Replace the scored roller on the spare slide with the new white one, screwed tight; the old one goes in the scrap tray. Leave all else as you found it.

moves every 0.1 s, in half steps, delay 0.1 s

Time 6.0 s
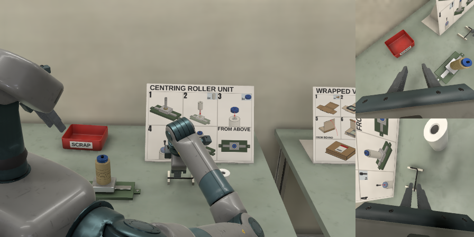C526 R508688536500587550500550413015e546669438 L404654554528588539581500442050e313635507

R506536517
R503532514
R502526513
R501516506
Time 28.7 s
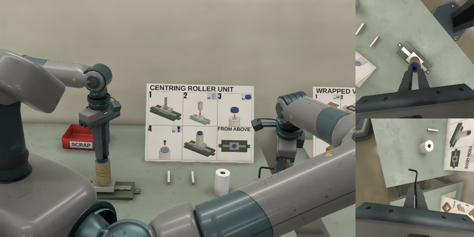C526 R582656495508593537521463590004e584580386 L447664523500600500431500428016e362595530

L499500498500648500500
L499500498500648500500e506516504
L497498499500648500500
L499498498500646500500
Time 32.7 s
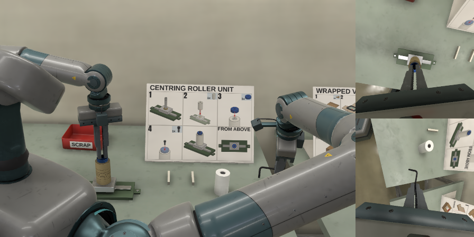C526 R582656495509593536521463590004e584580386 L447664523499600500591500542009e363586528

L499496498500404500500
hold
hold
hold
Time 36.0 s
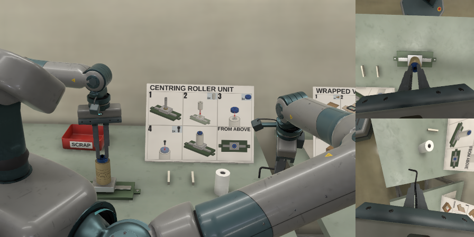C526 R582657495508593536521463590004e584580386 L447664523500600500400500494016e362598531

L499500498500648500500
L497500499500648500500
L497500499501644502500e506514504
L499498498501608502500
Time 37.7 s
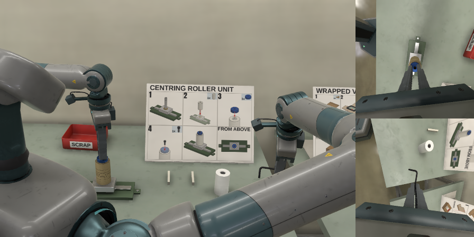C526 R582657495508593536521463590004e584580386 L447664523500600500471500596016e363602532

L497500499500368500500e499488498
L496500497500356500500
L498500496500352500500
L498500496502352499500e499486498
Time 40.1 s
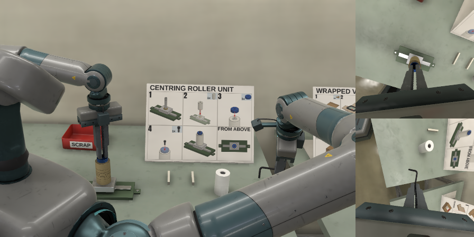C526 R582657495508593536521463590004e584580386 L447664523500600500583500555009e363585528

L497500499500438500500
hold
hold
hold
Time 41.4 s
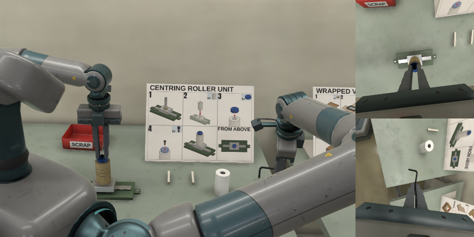C526 R582657495508593536521463590004e584580386 L447664523500600500600500491016e362588529

L499498498500648500500
L497500499500646500500
L497500499500646500500e503522505
L497498499500648500500
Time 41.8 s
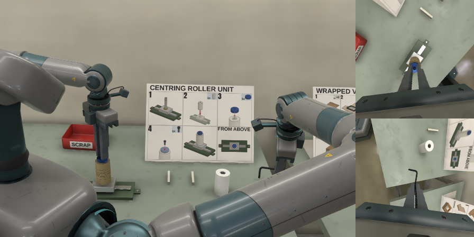C526 R582657495508593536521463590004e584580386 L447664523500600500559501419016e362591529

L497498499500648500500
L499498498500648500500e505518504
L499500498500648500500
L499500498498648501500
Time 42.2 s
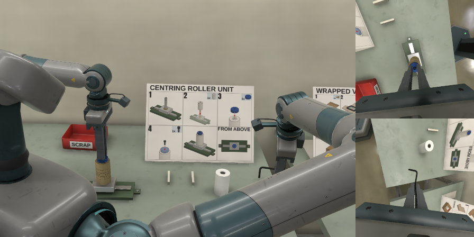C526 R582657495508593536521463590004e584580386 L447664523500600500478500403016e362595530

L499500498498648501500e505516504
L499498498500648500500
L499498498500648500500
L498498496500648500500
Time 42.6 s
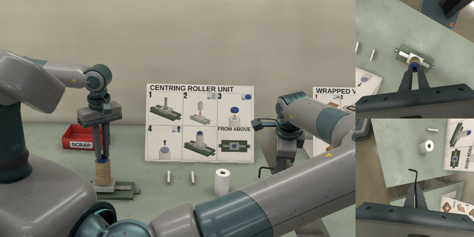C526 R582657495508593536521463590004e584580386 L447664523500600500412500453016e362597531

L497498499501646502500e506514504
L499500498501646502500
L499500498500648500500
L499498498500648500500e502518504
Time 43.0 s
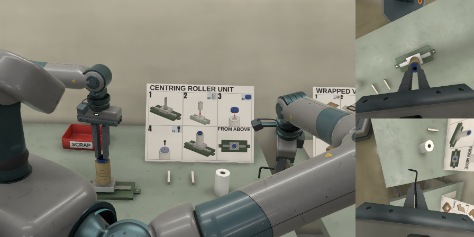C526 R582657495508593536521463590004e584580386 L447664523500600500406500535016e362600531

L497498499500644500500
L497498499500610500500
hold
L499500498500524500500
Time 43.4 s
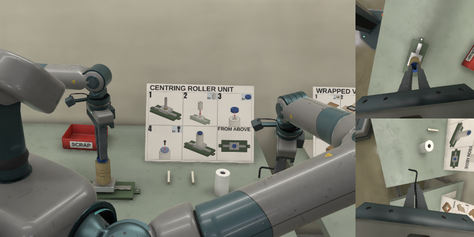C526 R582656495508593537521463590004e584580386 L447664523500600500461500592016e362603532

hold
L499498498
hold
L497498499500482500484
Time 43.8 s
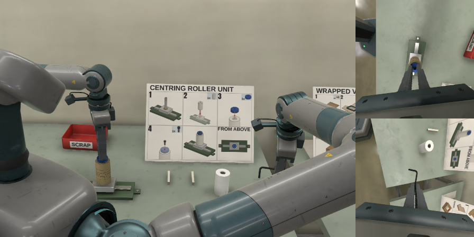C526 R582657495508593536521463590004e584580386 L447665523500600500471500596016e362603532

L499498498500438500500e502488499
L499496498500394500500
L499496498500366500500
L499496498500356500500e504484498
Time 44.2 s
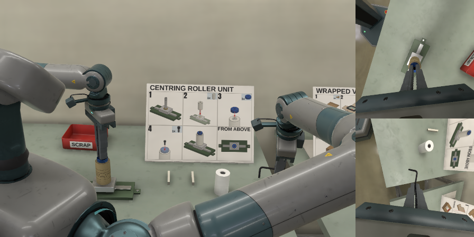C526 R582657495509593536521463590004e584580386 L447664523500600500438500579009e362602531

L499496498500354500500
L499496498502352499500
L499496498502352499500e505484497
L499496498502352499500
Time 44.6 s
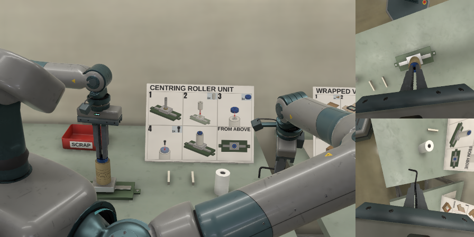C526 R582657495508593536521463590004e584580386 L447664523500600500400500506009e362599531

L499496498500352500500
L499496498500352500500e504484498
L499496498500352500500
L499496498502352499500
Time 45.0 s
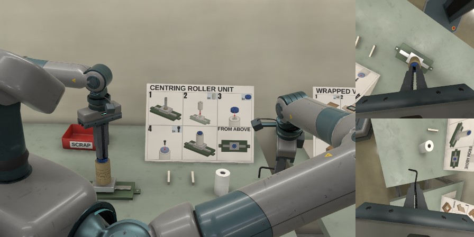C526 R582656495509593536521463590004e584580386 L447664523499600500430500428009e362597531

L499496498502352499500e503482496
L499496498502352499500
L499496498502352499500
L499496498502352499500e503480496
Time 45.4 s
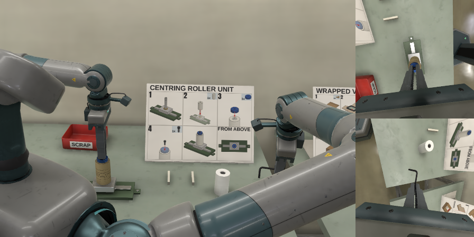C526 R582657495509593536521463590004e584580386 L447664523499600500508500400009e362594530

L499496498502354499500
L499496498502354499500
L499496498502352499500e504480495
L499496498502352499500
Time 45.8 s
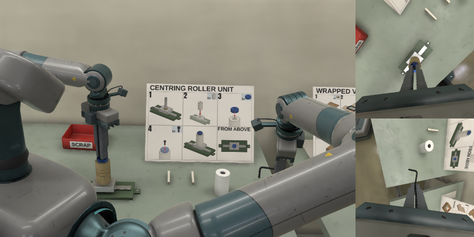C526 R582657495509593536521463590004e584580386 L447664523500600500580500440009e362591529

L499496498502352499500
L499496498502352499500e506478495
L499496498500352500500
L499496498500352500500
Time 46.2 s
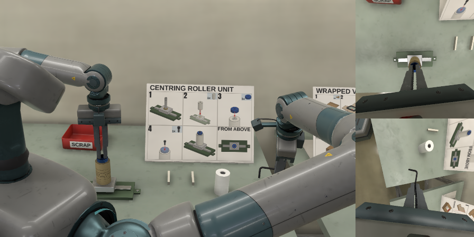C526 R582657495508593536521463590004e584580386 L447664523500600500598500522009e362587528

L499496498500364500500e508476494
L499496498500404500500
hold
hold
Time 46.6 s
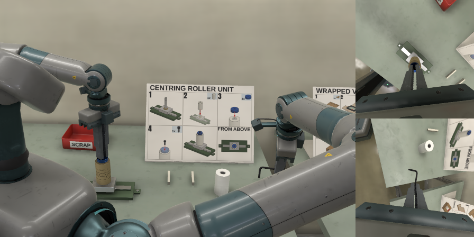C526 R582657495509593536521463590004e584580386 L447664523500600500560500580009e363583527

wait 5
L499494498
hold
hold
L499494498502548499510
L499494498500596500507
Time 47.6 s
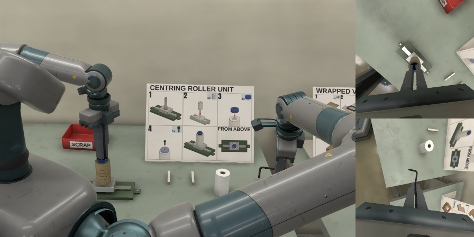C526 R582657495508593536521463590004e584580386 L447664523499600500558500582009e363583527

L499494498500636500500
L496500497500648500500e504524507
L497500499500650500500
L499500498500650500500
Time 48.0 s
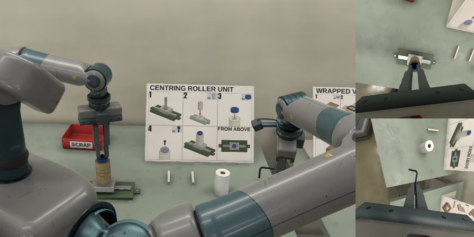C526 R582657495508593537521463590004e584580386 L447664523500600500598500521016e362586528

L499500498500648500500
L499500498500646500500e501522506
L497500499500646500500
L497498499500644500500
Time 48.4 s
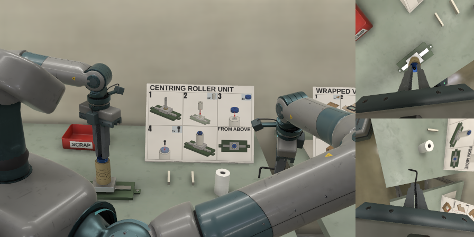C526 R582657495508593536521463590004e584580386 L447664523500600500580500440016e362590529

L498498496500644500500e503520505
L499498498500644500500
L497500499500644500500
L497500499500644500500e506516504
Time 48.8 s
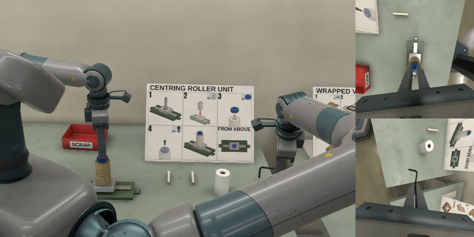C526 R582656495508593537521463590004e584580386 L447664523500600500509500400016e362593530

L497498499500644500500
L499498498501644502500
L499498498501644502500
L499500498501644502500e509516504
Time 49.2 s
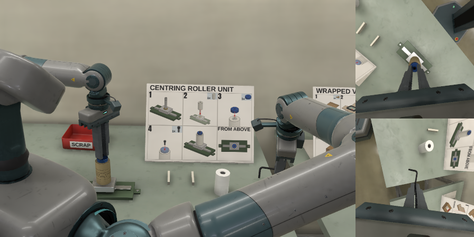C526 R582657495508593536521463590004e584580386 L447664523500600501433500426016e362596530

L499500498498644501500
L499498498498644501500
L499498498498644501500e505518504
L499498498500644500500
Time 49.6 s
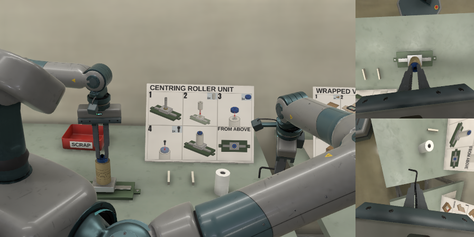C526 R582657495508593536521463590004e584580386 L447664523500600500400500500016e362599531

L497500499500644500500e504512503
L497498499500644500500
L497498499500644500500
L499498498500644500500e508512503
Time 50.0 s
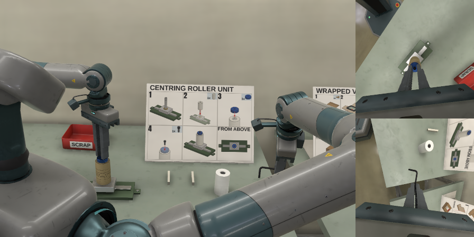C526 R582657495508593537521463590004e584580386 L447664523500600500433500574016e362601531

L499500498500636500500
L499498498500598500500
hold
hold
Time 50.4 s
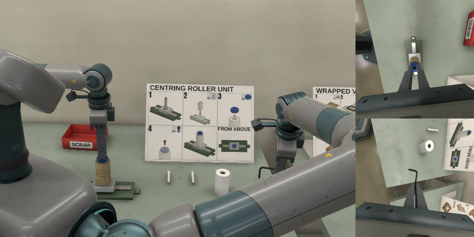C526 R582657495508593536521463590004e584580386 L447664523500600500497500600016e362603532

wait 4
L498500496
L498502496
hold
L497500499
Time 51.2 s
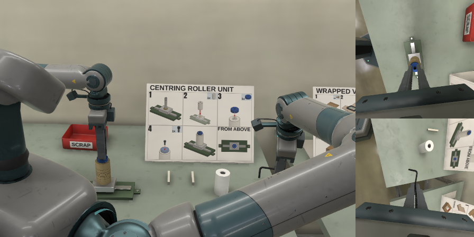C526 R582657495508593536521463590004e584580386 L447664523500600500501500600016e362603532

hold
hold
L499498498502454499484
L500498500502406499500
L499498498500368500500e504484498
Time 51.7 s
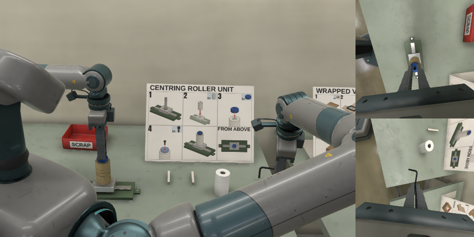C526 R582657495508593536521463590004e584580386 L447664523500600500496500600016e362603532

L499498498500356500500
L499498498500354500500
L499498498500354500500
L499498498500354500500e504486498
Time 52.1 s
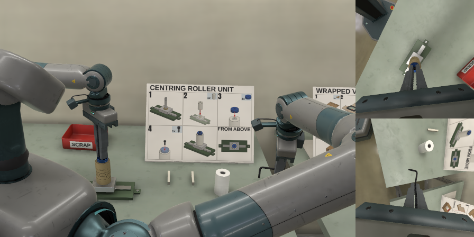C526 R582657495508593536521463590004e584580386 L447664523500600500427500568009e362601531

L499498498502354499500
L499498498502354499500
L499498498502352499500e504486498
L499498498500352500500
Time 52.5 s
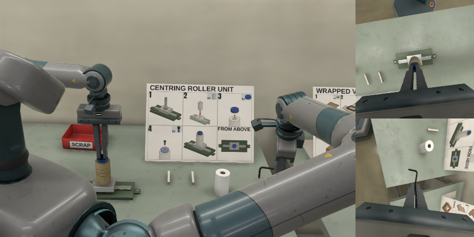C526 R582657495508593536521463590004e584580386 L447664523500600501400500490009e362599531

L499498498499352498500
L499498498501354497500e503484496
L499498498502354499500
L499498498502354499500
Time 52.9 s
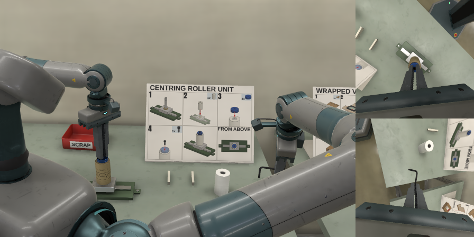C526 R582657495509593536521463590004e584580386 L447664523500600500442500418009e362596531

L499498498502354499500e503480496
L499498498502352499500
L499498498502352499500
L499498498502352499500
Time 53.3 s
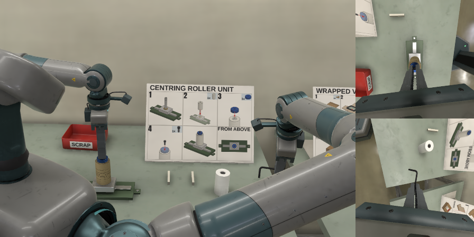C526 R582656495509593536521463590004e584580386 L447664523500600500523500403009e362593530

L499498498502354499500e503482496
L499498498502354499500
L499498498502354499500
L499498498500354500500e504478495
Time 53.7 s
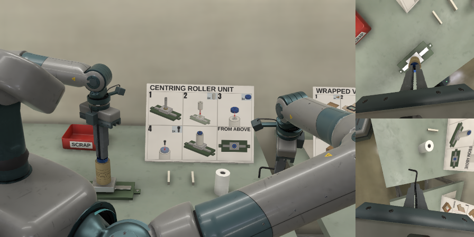C526 R582657495509593536521463590004e584580386 L447664523500600500588501453009e362590529

L499496498500354500500
L499496498500352500500
L499494498502352499500
L499492498502354499500e505474493
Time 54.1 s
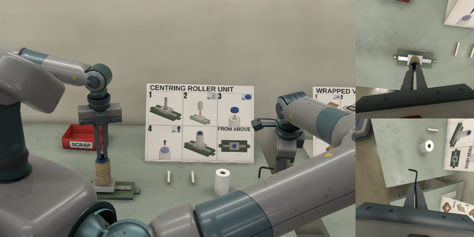C526 R582657495509593536521463590004e584580386 L447664523499600500594501535009e363586528

L499494498502388499500
L499496498500434500500
hold
L497498499500492500500
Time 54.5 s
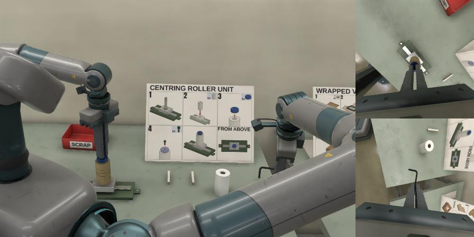C526 R582657495508593536521463590004e584580386 L447663523500600501550500586009e363583527

L497498499
hold
hold
L499498498500500500539
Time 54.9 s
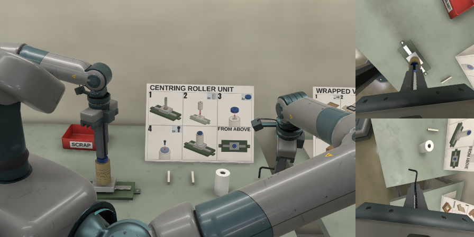C526 R582657495508593536521463590004e584580386 L447663523499600500547500588009e363582527

hold
hold
hold
L497500499500504500500
L497500499503514501500
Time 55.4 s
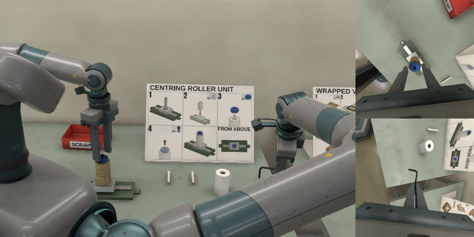C526 R582657495508593536521463590004e584580386 L447663523499600500547500588048e363582527

L497502499505530502500
L497502499511550503500
L497504499517570507500
L496504502522592509500e512496501
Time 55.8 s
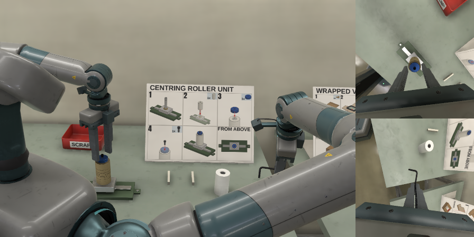C526 R582657495508593536521463590004e584580386 L447664523499600503559498581048e363583527

L498506501525608510500
L498506501526616511500
L500506500526616511500e494504501
L500506500525604510500
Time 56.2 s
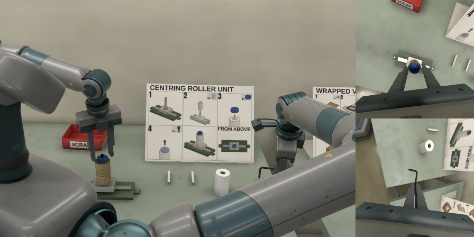C526 R582657495508593536521463590004e584580386 L447665524500598517594494535048e364583527

L502504499520586508500
L501502497514564506500
L501500497509542504500
L499500498505524502500
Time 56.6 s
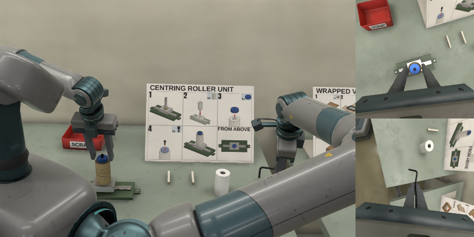C526 R582657495508593537521463590004e584580386 L447666524507596528598498481048e362583527

hold
hold
hold
L499498498500500500460
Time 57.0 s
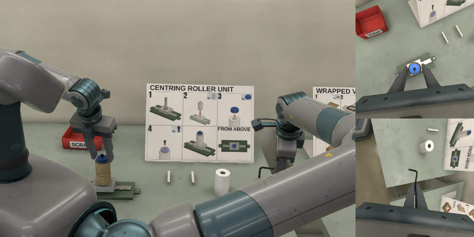C526 R582657495508593536521463590004e584580386 L447666524509595529596500471048e361584527

L499498498500500500460
L499498498500500500461
hold
hold
L498488501e500490496
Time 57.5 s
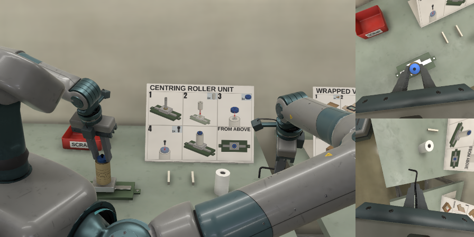C526 R582657495508593536521463590004e584580386 L447666524509595529596500471034e361584527

L498474501
L498468519500502500500
L499470541500506500500
L497484578500510500500
